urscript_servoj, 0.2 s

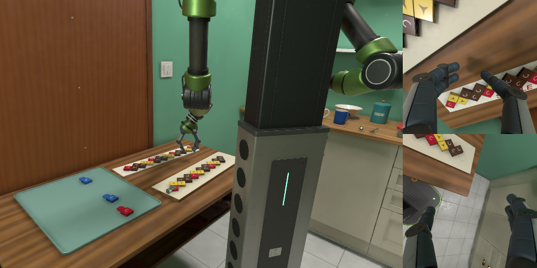R joints -8 -56 141 19 -85 30, 203 -179 244, 56 0 -83, 72 -49 48, 126, tips 0 -75 146, 12 74 147, -12 74 147. L joints -22 5 74 -36 -95 -65, 448 140 70, -1 -1 -100, -1 100 -1, 39, tips 0 29 146, 12 -27 146, -12 -27 146. Torso joints 828. Base. Camera -775 474 570, 90 -30 -31, -30 -95 5
servoj([-0.1368, -0.9760, 2.4682, 0.3296, -1.4879, 0.5243]) # right
rq_move(0) # right
set_thumb([0.000, -0.075, 0.146]) # right
set_index([0.012, 0.074, 0.147]) # right
set_middle([-0.012, 0.074, 0.147]) # right
servoj([-0.3853, 0.0874, 1.2836, -0.6281, -1.6597, -1.1422]) # left
rq_move(177) # left
set_thumb([0.000, 0.029, 0.146]) # left
set_index([0.012, -0.027, 0.146]) # left
set_middle([-0.012, -0.027, 0.146]) # left
set_torso([0.828])
set_base([0.000, 0.000, 0.0000])

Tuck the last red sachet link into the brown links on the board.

servoj([-0.1385, -0.9760, 2.4682, 0.3289, -1.4876, 0.5265]) # right
servoj([-0.1734, 0.0162, 1.3641, -0.6682, -1.5888, -1.2508]) # left
rq_move(176) # left
set_middle([-0.012, -0.028, 0.146]) # left
set_base([0.000, 0.000, 0.0001])
